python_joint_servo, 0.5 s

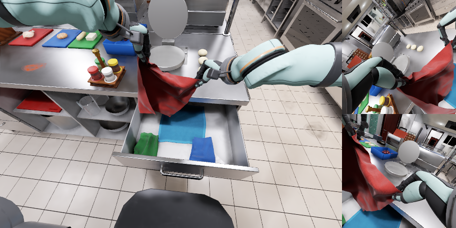R joints 101 66 -82 126 69 -59 115, 491 -40 1030, 6 43 -90, 98 15 13, 0, tips 12 35 105, 18 41 105, 2 38 106. L joints 117 73 -83 122 98 -78 90, 498 123 1107, 10 -3 -99, -96 24 -11, 0, tips 12 -35 105, 18 -45 105, 4 -43 105. Torso joints 215. Base. Head 6 46. Camera 155 8 1326, 57 7 -82, 10 -100 -2
right.servo_j([1.768, 1.145, -1.435, 2.197, 1.212, -1.029, 2.016])
right.gripper.move(0.000)
right.move_thumb(0.012, 0.035, 0.105)
right.move_index(0.018, 0.041, 0.105)
right.move_middle(0.002, 0.038, 0.106)
left.servo_j([2.041, 1.272, -1.454, 2.123, 1.717, -1.356, 1.565])
left.gripper.move(0.000)
left.move_thumb(0.012, -0.035, 0.105)
left.move_index(0.018, -0.045, 0.105)
left.move_middle(0.004, -0.043, 0.105)
torso.move(0.215)
base.move(0.000, 0.000, 0.000)
head.move(0.098, 0.799)

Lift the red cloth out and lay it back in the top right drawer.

right.servo_j([1.974, 1.143, -1.476, 2.158, 1.468, -1.237, 1.841])
right.move_thumb(0.015, 0.053, 0.097)
right.move_index(0.016, 0.028, 0.099)
right.move_middle(0.004, 0.033, 0.102)
left.servo_j([2.001, 1.301, -1.443, 2.145, 1.641, -1.305, 1.541])
left.move_thumb(0.014, -0.053, 0.097)
left.move_index(0.017, -0.034, 0.100)
left.move_middle(0.004, -0.037, 0.102)
head.move(0.100, 0.799)
